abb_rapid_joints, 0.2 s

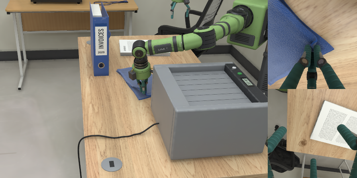R joints 118 1 -106 73 -58 85 -114, 474 54 225, 0 0 -100, 0 100 0, 102. L joints 92 92 -107 64 107 -83 11, 308 626 32, 0 -21 -98, -67 73 -15, 7. Torso joints 598. Camera -484 1851 839, 50 -72 -48, -81 -58 4
T_ROB_R: MoveAbsJ [118.5,1.1,-106.3,72.9,-58.2,85.0,-113.8], vmax, fine, tool0;
T_ROB_R: g_MoveTo 101.9;
T_ROB_L: MoveAbsJ [92.0,92.1,-107.2,63.7,107.2,-82.6,10.5], vmax, fine, tool0;
T_ROB_L: g_MoveTo 6.7;
Set_torso [598.5];

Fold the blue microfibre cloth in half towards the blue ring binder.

T_ROB_R: MoveAbsJ [118.5,1.2,-106.3,73.1,-58.2,85.0,-113.7], vmax, fine, tool0;
T_ROB_R: g_MoveTo 102.0;
T_ROB_L: MoveAbsJ [92.1,91.9,-106.9,62.8,107.1,-83.1,10.0], vmax, fine, tool0;
T_ROB_L: g_MoveTo 30.9;
